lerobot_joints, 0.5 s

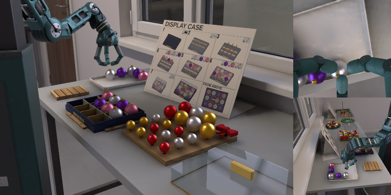R joints 32 25 82 -39 -95 -110, 427 -295 80, 0 0 -100, 33 94 0, 18, tips 0 -17 136, 15 9 136, -15 8 136. Torso joints 713. Base. Camera -1078 -404 449, 94 -3 -33, -4 -100 -3
{"j1.pos": 31.5, "j2.pos": 24.6, "j3.pos": 81.5, "j4.pos": -39.3, "j5.pos": -94.7, "j6.pos": -109.7, "grip.pos": 12, "thumb_x.pos": 0.0, "thumb_y.pos": -17.2, "thumb_z.pos": 136.3, "index_x.pos": 15.0, "index_y.pos": 8.7, "index_z.pos": 136.0, "middle_x.pos": -14.6, "middle_y.pos": 8.4, "middle_z.pos": 136.4, "t1.pos": 713.3, "forward.pos": 0.0, "left.pos": 0.0, "turn_left.pos": 0.0}

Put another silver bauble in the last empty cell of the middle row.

{"j1.pos": 28.9, "j2.pos": 31.6, "j3.pos": 68.3, "j4.pos": -39.4, "j5.pos": -91.3, "j6.pos": -103.6, "grip.pos": 12, "thumb_x.pos": 0.0, "thumb_y.pos": -17.1, "thumb_z.pos": 136.3, "index_x.pos": 15.1, "index_y.pos": 8.8, "index_z.pos": 136.0, "middle_x.pos": -14.6, "middle_y.pos": 8.6, "middle_z.pos": 136.3, "t1.pos": 713.3, "forward.pos": 0.0, "left.pos": 0.0, "turn_left.pos": 0.0}
